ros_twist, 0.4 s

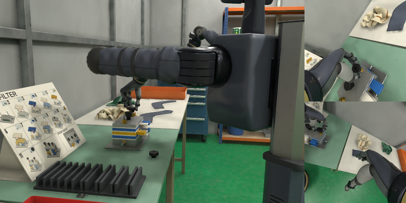R 612 -234 292, -19 2 -98, 85 51 -16, 96, tips 15 -12 123, 21 106 124, 4 106 125, -13 107 122, -28 104 102. L 608 84 147, 0 0 -100, -97 -24 0, 27, tips 15 -23 124, 23 -64 125, 6 -66 125, -10 -43 56, -22 -42 51. Base. Camera -500 791 398, 79 -59 -17, -59 -80 1

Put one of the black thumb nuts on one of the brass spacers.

right_twist: {linear: {x: 0.000, y: 0.000, z: 0.000}, angular: {x: 0.00, y: 0.00, z: 0.00}}
right_gripper: {position: 0.096}
right_thumb: {thumb_x: 0.000, thumb_y: 0.000, thumb_z: 0.000}
right_index: {index_x: 0.000, index_y: 0.000, index_z: 0.000}
right_middle: {middle_x: 0.000, middle_y: 0.000, middle_z: 0.000}
right_ring: {ring_x: 0.000, ring_y: 0.000, ring_z: 0.000}
right_little: {little_x: 0.000, little_y: 0.000, little_z: 0.000}
left_twist: {linear: {x: 0.000, y: 0.000, z: -0.001}, angular: {x: 0.00, y: 0.00, z: 0.00}}
left_gripper: {position: 0.033}
left_thumb: {thumb_x: -0.001, thumb_y: 0.045, thumb_z: 0.008}
left_index: {index_x: 0.000, index_y: -0.024, index_z: 0.003}
left_middle: {middle_x: 0.001, middle_y: -0.026, middle_z: 0.007}
left_ring: {ring_x: 0.000, ring_y: 0.000, ring_z: 0.000}
left_little: {little_x: 0.000, little_y: 0.000, little_z: 0.000}
cmd_vel: {linear: {x: 0.000, y: 0.000}, angular: {z: 0.000}}
